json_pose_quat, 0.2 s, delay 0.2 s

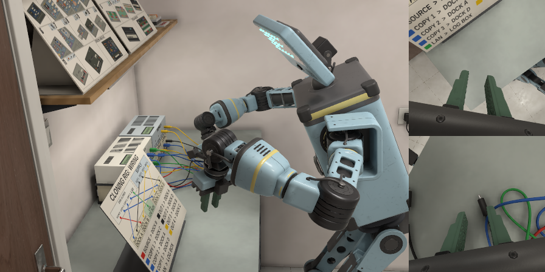R 465 -203 36, -31 40 -86, 79 61 0, 31. L 437 405 224, 19 -22 -96, -75 -66 0, 26. Base. Camera 290 1566 900, 12 -92 -37, -99 -11 -5
{"right": {"position": [0.465, -0.203, 0.036], "rotation": [0.234, -0.424, -0.867, -0.115], "gripper": 0.031}, "left": {"position": [0.437, 0.405, 0.224], "rotation": [0.063, 0.900, -0.410, 0.134], "gripper": 0.026}, "base": [0.000, 0.000, 0.000]}

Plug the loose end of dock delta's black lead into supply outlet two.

{"right": {"position": [0.458, -0.190, 0.042], "rotation": [0.237, -0.386, -0.886, -0.104], "gripper": 0.021}, "left": {"position": [0.437, 0.405, 0.223]}}
